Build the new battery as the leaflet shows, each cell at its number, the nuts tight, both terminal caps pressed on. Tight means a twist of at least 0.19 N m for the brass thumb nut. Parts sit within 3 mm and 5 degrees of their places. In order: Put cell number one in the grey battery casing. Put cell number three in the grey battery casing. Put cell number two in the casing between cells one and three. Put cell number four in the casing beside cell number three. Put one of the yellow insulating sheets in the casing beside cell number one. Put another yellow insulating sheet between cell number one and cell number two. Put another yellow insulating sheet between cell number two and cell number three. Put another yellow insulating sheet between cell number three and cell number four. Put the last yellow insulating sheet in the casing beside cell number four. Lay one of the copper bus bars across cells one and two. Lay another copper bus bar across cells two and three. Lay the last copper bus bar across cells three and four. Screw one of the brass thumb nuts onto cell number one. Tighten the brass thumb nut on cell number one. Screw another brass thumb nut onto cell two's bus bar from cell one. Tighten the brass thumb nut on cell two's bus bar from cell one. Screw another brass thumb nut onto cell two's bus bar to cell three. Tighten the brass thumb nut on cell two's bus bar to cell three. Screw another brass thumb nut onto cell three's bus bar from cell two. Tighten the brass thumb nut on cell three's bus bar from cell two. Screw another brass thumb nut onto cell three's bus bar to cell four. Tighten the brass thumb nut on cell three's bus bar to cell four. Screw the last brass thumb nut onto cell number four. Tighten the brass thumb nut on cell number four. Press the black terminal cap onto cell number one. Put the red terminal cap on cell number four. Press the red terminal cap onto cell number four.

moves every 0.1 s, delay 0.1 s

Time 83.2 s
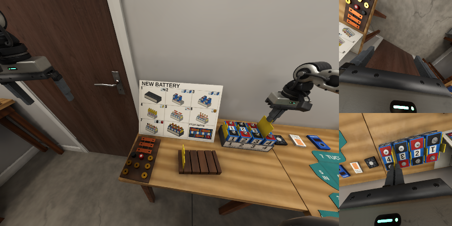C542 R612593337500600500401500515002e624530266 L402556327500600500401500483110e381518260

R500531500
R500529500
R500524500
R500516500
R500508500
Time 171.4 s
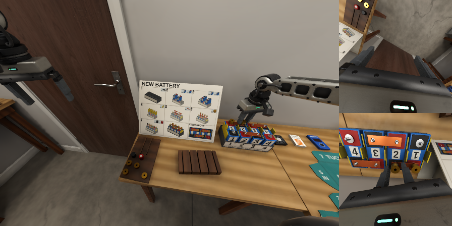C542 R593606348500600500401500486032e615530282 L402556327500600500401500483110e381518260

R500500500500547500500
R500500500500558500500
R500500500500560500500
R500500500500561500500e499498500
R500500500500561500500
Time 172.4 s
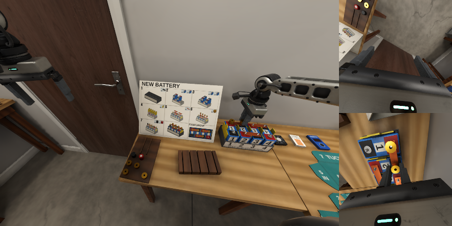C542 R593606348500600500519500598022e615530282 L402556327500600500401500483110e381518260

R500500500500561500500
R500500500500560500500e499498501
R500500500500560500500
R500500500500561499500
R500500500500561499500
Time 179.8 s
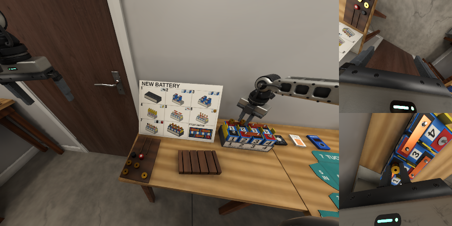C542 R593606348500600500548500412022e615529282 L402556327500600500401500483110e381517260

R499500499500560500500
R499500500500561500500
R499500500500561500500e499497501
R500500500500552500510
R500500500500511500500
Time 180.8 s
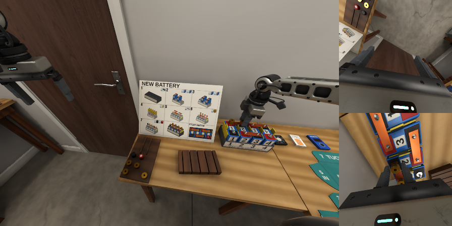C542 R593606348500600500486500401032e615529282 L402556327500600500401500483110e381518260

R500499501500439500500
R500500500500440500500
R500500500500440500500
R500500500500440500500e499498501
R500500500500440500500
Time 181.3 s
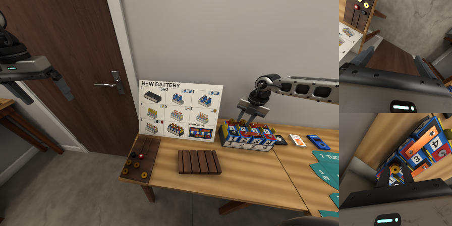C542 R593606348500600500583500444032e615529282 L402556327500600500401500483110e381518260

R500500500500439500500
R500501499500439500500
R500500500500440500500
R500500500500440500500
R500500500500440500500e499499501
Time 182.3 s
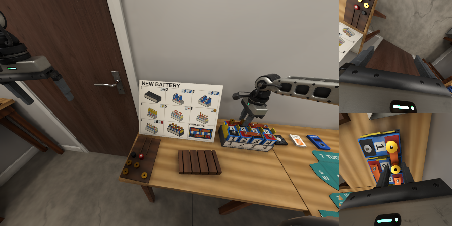C542 R593606348500600500494500600032e616530282 L402556327500600500401500483110e381518260

R499500500499440500500
R500501500500440500500
R500500500500440501500e500499499
R500500500500439500500
R500500500500443500500
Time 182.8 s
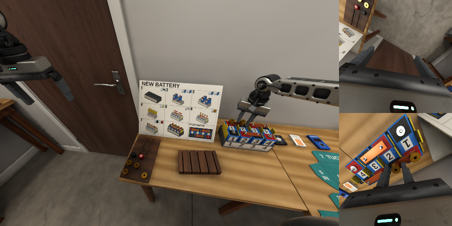C542 R593606348500600500408500539032e615530282 L402556327500600500401500483110e381518260

R500500500500464500500
hold
R500500500
hold
R500500500500504500481
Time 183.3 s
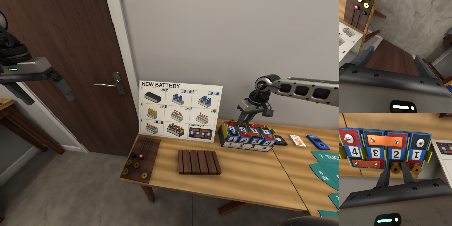C542 R593606348500600500401500486032e616531282 L402557327500600500401500483110e381518260

R500500500500524500500
R500500500500547500500e499497501 Le500500499
R500500500500558500500
R500500500500560500500
R500500500500561500500
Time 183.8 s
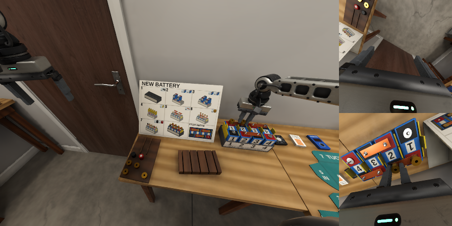C542 R593606348500600500409500542022e615530282 L402556327500600500401500483110e381518260

R500500500500561500500
R500500500500560500500e499497500
R500500500500560500500
R500500500500560500500
R500500500500561500500
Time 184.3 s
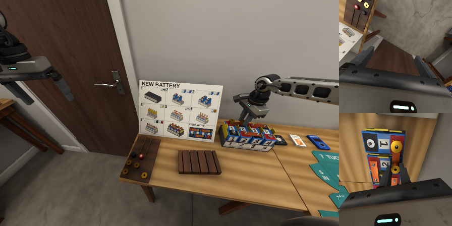C542 R593606348500600500497500600022e615529283 L402556327500600500401500483110e381518260

R500500500500561500500
R500500500500560500500e499497500
R500500500500560500500
R500500500500560500500
R500500500500561500500
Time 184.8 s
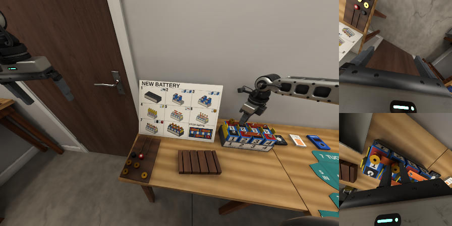C542 R593606348500600500588500547022e615529283 L402556327500600500401500483110e381518260

R500500500500561500500
R500500500500560500500e499498501
R500500500500560500500
R500500500500561500500
R500500500500561500500
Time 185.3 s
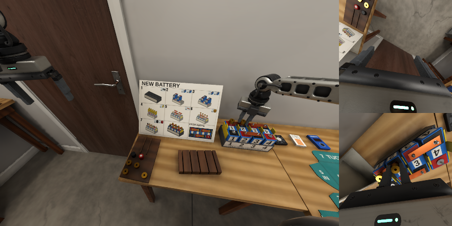C542 R593606348500600500581500441022e615529283 L402556327500600500401500483110e381517260

R500500500500560500500e499497501
R500500500500560500500
R500500500500560500500
R500500500500560500500
R500500500500561500500
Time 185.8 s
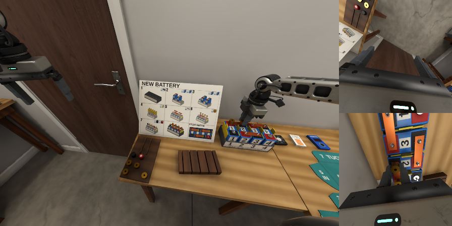C542 R593606348500600500483500401022e615528283 L402556327500600500401500483110e381518260

R500500500500553500510
R500500500500511500500e499498501
R500500500500467500500
R500500500500445500500
R500500500500441500500
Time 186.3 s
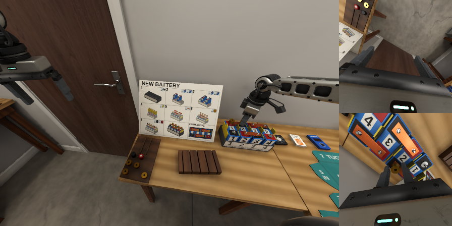C542 R593606348500600500445500417032e615528283 L402556327500600500401500483110e381517260

R500500500500440500500e499500502
R500500500500440500500
R500500500500441500500
R501500499500441500500
R500500500500440500500e500499499
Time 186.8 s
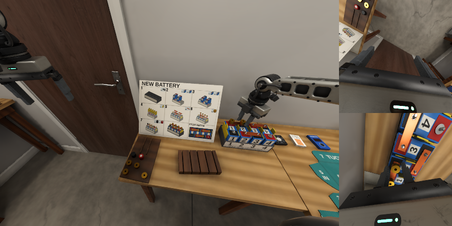C542 R593606348500600500549500413032e615529283 L402556327500600500401500483110e381518260

R500500500500440500500
R500500500500441500500
R500500500500441500500
R500500500500440500500
R500500500500440500500e499499501
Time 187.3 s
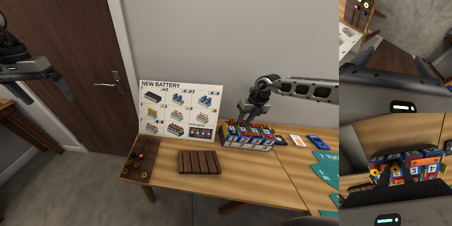C542 R593606348500600500600500503032e615529282 L402556327500600500401500483110e381518260

R500500500500441500500
R500500501500441500500
R500500500500440500500
R500500500500440500500e500500500
R500500500500441500500
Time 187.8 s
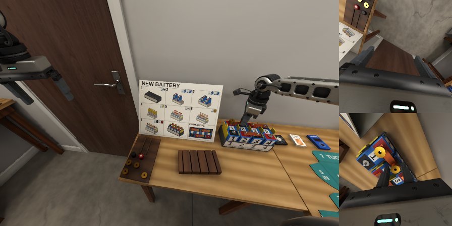C542 R593606348500600500542500591032e615530282 L402556327500600500401500483110e381517260

R500500500500445500477
R500500500500465500500
R500500500500487500500
hold
hold
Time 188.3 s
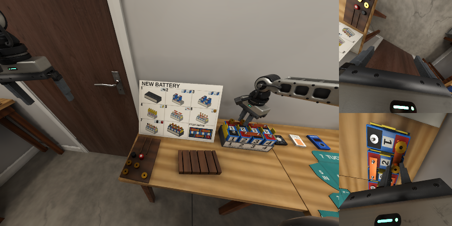C542 R593606348500600500469500595023e615530282 L402556327500600500401500483110e381518260

hold
R500500500500524500500
R500500500500548500500e499497501
R500500500500558500500
R500500500500559500500
R500500500500559500500
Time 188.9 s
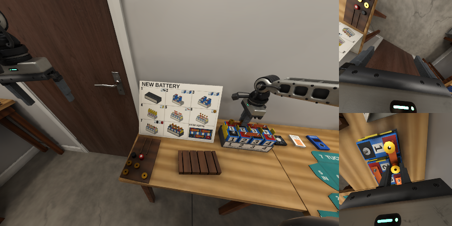C542 R593607348500600500524500597023e615530283 L402557327500600500401500483110e381518260

R500500500500559500500e500498500 Le501500500
R500500500500560500500
R500500500500560500500
R500500500500559500500
R500500500500559500500e500498499
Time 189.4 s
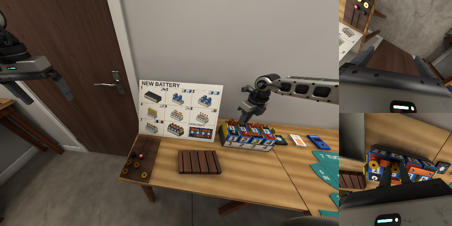C542 R593606348500600500597500523022e615529283 L402556327500600500401500483110e381517260

R500500500500559500500 Le500503502
R500500500500559500500
R500500500500559500500
R500500500500559500500
R500500500500559500500e499498501
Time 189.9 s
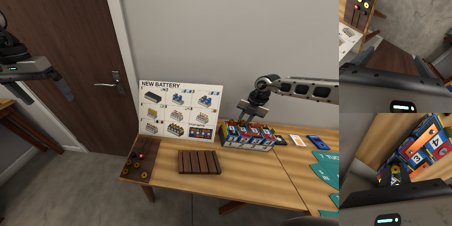C542 R593606348500600500566500425022e615529283 L402556327500600500401500483110e381518260

R500500500500559500500
R500500500500559500500
R500500500500556500500
R500500500500536500500
hold
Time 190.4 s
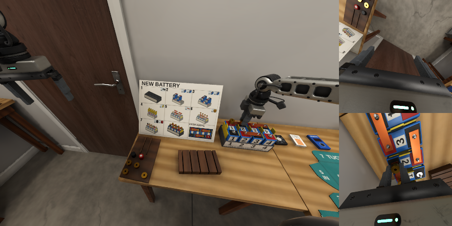C542 R593606348500600500466500406022e615529283 L402556327500600500401500483110e381518260

R501500500500503500500
hold
R501500500500505500500
R500500500500525500500e499497501
R500500500500543500500
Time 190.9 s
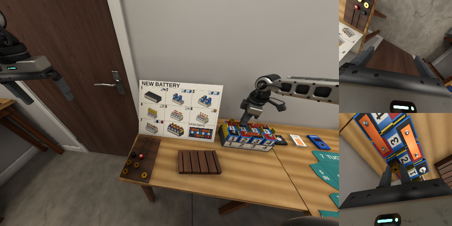C542 R593606348500600500454500411023e615529283 L402556327500600500401500483110e381518260

R500500500500533500500
R500500500500513500500
hold
hold
R500500500500477500510
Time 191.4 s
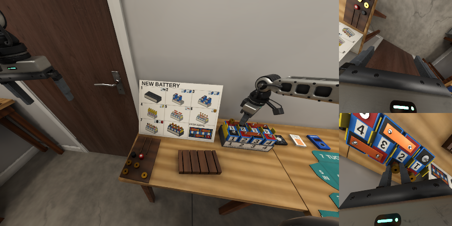C542 R593606348500600500421500438022e615528283 L402556327500600500401500483110e381518260

R500500500500454500509
R500500500500444500500
R500500500500443500500e499498501
R500500500500443500500
R500500500500443500500
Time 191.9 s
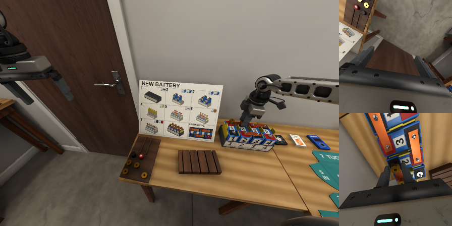C542 R593606348500600500484500401031e615528283 L402556327500600500401500483110e381518260

R500500500500443499500
R500500500500443500500
R500500500500443500500
R500500500500447500477e499498501
R500500500500467500500
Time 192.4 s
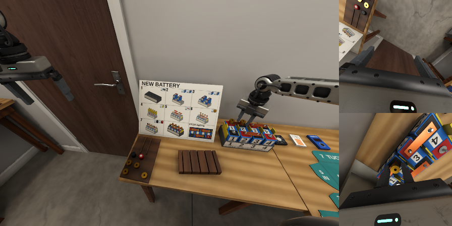C542 R593606348500600500578500437031e615529283 L402556327500600500401500483110e381518260

R500500500500488500500
R500500500500498500500
hold
hold
R500500499500524500500
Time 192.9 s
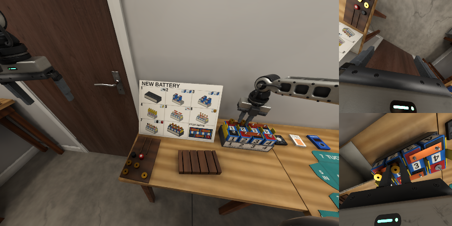C542 R593606348500600500593500463022e615529283 L402556327500600500401500483110e381518260

R500500499500545500500
R500500500500535500500
R501500500500514500500
hold
hold
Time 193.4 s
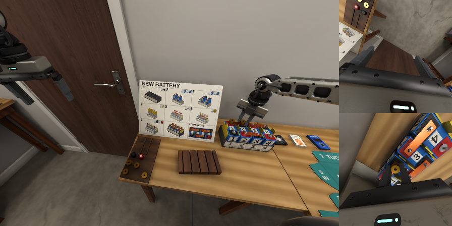C542 R593606348500600500568500427023e615529282 L402556327500600500401500483110e381518260

R501500500500500500510
R501500500500500500508
hold
hold
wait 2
R499492500
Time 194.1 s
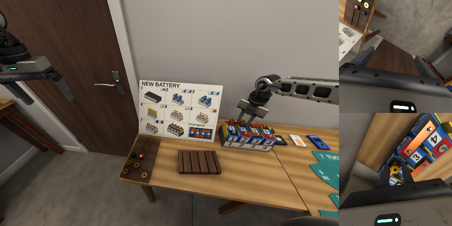C542 R593606348500600500568500427031e615529282 L402556327500600500401500483110e381518260

R498484499500499500500
R489480495500494500500
R477481490500488500500
R461486483500480500500
R449493477500473500500e496494505
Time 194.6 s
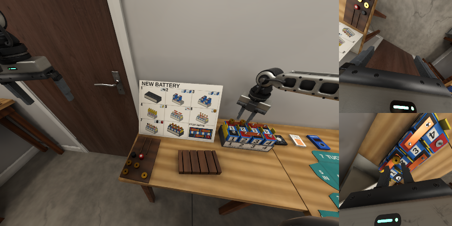C542 R588599346500600500574500433031e616527281 L402556327500600500401500483110e381518260

R443499474499470500500e492493511
R442502473499469500500
R442505473500469500500
R442506473500469500500
R442507473500469501500e474496527
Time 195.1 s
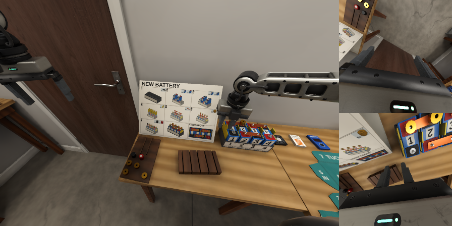C542 R559598332501600500598500481031e612525287 L402556327500600500401500483110e381518260

R442509473499470501500
R442509474500470500500
R442510474500470501500
R442511473499470501500
R443512474500470500500e448504527
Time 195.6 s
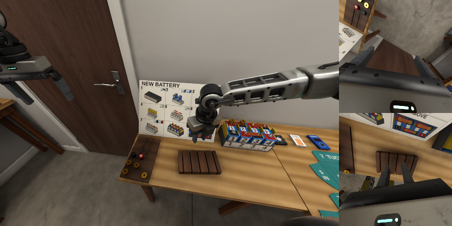C542 R528603318500600500593499537031e594524303 L402556327500600500401500483110e381518260

R443513474500470500500e442505524
R443514474500470501500e440510518
R443515474500470501500e440511513
R444517474500470500500
R445517475500471501500
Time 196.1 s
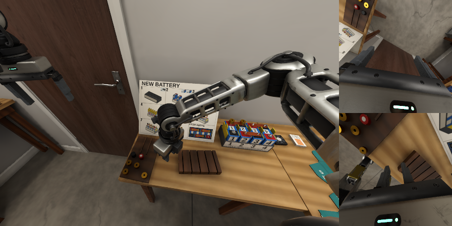C542 R497610304501600500558500581031e563529315 L402556327500600500401500483110e381518260

R450521477500474501500
R463520483500481501500
R477518489500488500500
R490513496500494500500
R497509499
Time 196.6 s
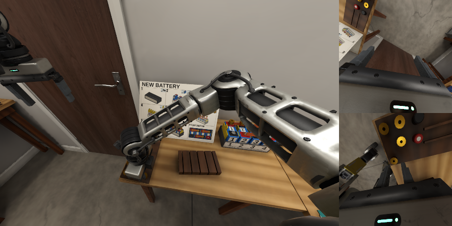C542 R474621294501600500521500598031e538539313 L402557327500600500401500483110e381518260

hold
hold
hold
R500505501
R500511501
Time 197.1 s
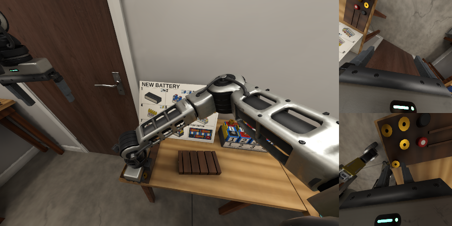C542 R473624294500600500519500598031e537540313 L402557327500600500401500483110e381518260

R500517500
R500518500
R500513500
R500507500
hold
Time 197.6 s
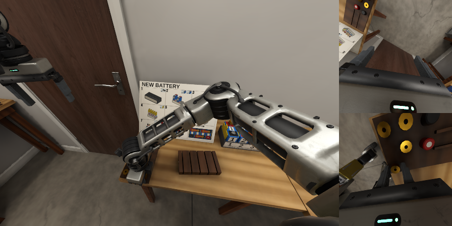C542 R473631294500600500519500598031e536545312 L402557327500600500401500483110e381518260

hold
R500500500500500501482
hold
hold
hold
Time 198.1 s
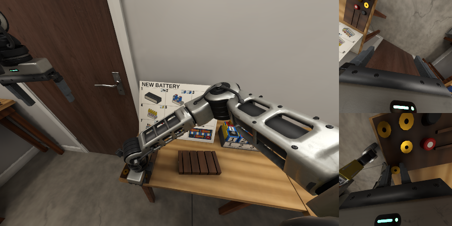C542 R473632294499600500519500598023e536545312 L402557327500600500401500483110e381518260

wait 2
R500491500
R500482500
R502475501500499500500
R506472503500497499500
R520473507500490500500
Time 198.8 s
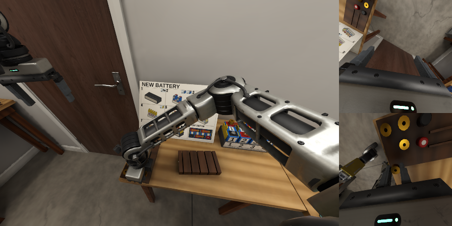C542 R474624294500600500518500598023e537541313 L402557327500600500401500483110e381518260

R536476512500482500500
R549479517499476500500
R556481519499472499500
R559483520500471499500e562476495
R560485520500470499500
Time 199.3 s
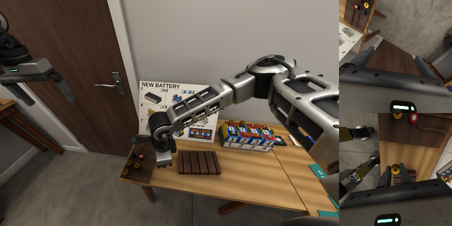C542 R497611302499600500479500598023e559530315 L402557327500600500401500483110e381518260

R560486520500470500500
R560488520500470500500
R560489521500469499500
R561489521500469499500
R561490521500469499500
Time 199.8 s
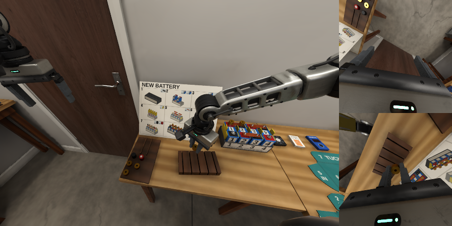C542 R529605312499600500430500572023e592523304 L402558327500600500401500483110e381519260

R561491521500469499500
R561492521500469499500
R561493521500469500500
R562494522500469500500
R561496522500469499500
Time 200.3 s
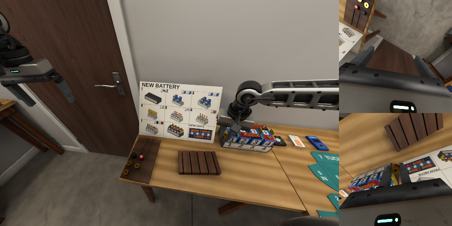C542 R562601323499600500403499523023e615525282 L402558327500600500401500483110e381519260

R559498521500470499500
R554501519501472499500
R541507514501478499500
R526510509500486499500
R512510505500493499500
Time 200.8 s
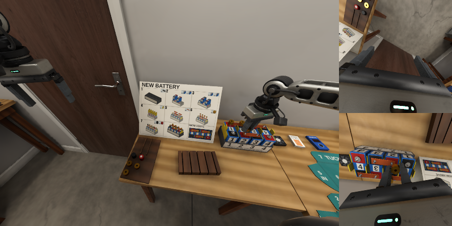C542 R589602332500600500403500477023e622529270 L402558327500600500401500483110e380518260

R503507502
hold
R499501500
hold
hold
R500505500e500506499 Le501504501
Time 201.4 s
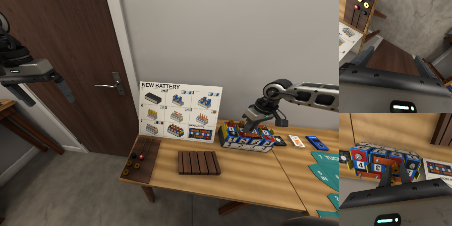C542 R591604333500600500404500473023e622529271 L402558327500600500401500483110e381518260

R501509500
R501509500
R500506500
hold
hold
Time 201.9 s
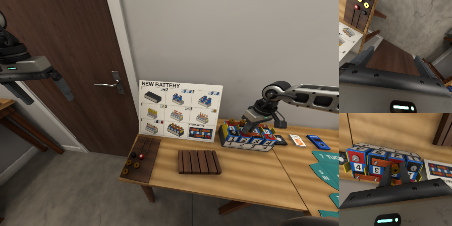C542 R591606333500600500404500473023e622529271 L402556327500600500401500483110e381518260

R500501500500524500500
R500501500500549500500
R500501500500560500500
R500501500500560500500
R500501500500560500500
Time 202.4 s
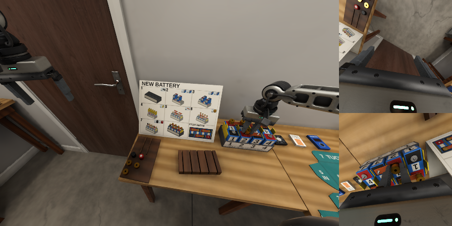C542 R591606333500600500408500540023e622530271 L402556327500600500401500483110e381518260

R501501500500560500500e499498499
R501501500500561500500
R501501500500561500500
R501501500500560500500
R501501499500560499500
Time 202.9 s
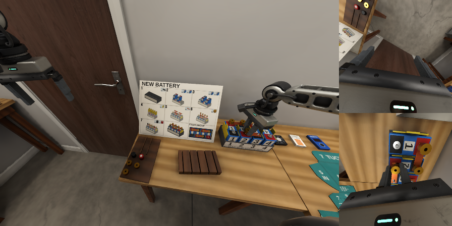C542 R591606333500600500495500600023e622530271 L402556327500600500401500483110e381518260

R501501499500561499500e499498500
R501501499500561500500
R501501499500560500500
R501501499500560500500
R501501499500561500500
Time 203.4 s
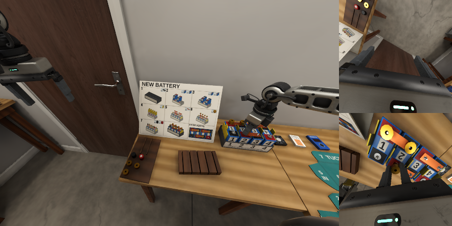C542 R591607333500600501587500549023e622530271 L402557327500600500401500483110e381518260

R501501499500561500500e499498501 Le500500499
R500501499499560500500
R500501499499560500500
R500501499500560500500
R500501499500560500500
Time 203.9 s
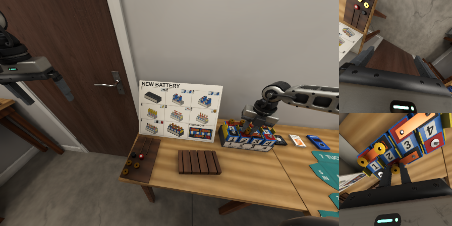C542 R591606333500600500582500443023e622530271 L402556327500600500401500483110e381518260

R500501499499561500500
R500501499500561500500e499498501
R500501499500560500500
R500501499500560500500
R500501499500561500500
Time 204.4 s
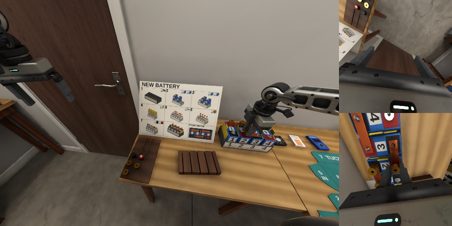C542 R591607333500600500486500401023e622530271 L402557327500600500401500483110e381518260

R500501499500553500510
R500501499500511500508
R500500501500466501500
R500499501500444501500e499497501 Le501500500
R500499501500440500500
